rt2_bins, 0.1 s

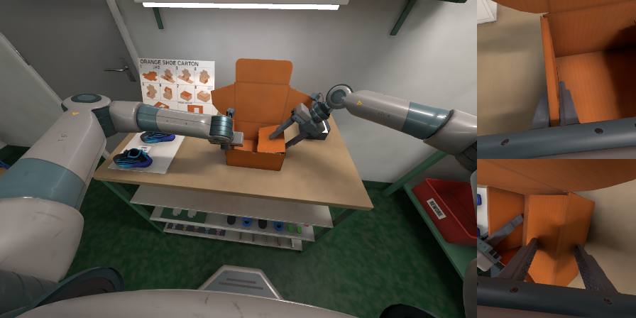R 644 -114 91, 3 59 -81, -3 -81 -59, 70. L 666 95 25, 57 -2 -82, -4 -100 0, 9. Base. Head 6 49. Camera 131 6 548, 66 7 -75, 10 -100 0

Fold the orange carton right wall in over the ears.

0 128 127 124 113 125 128 135 128 128 128 128 128 128 255 128 128 128 128 128
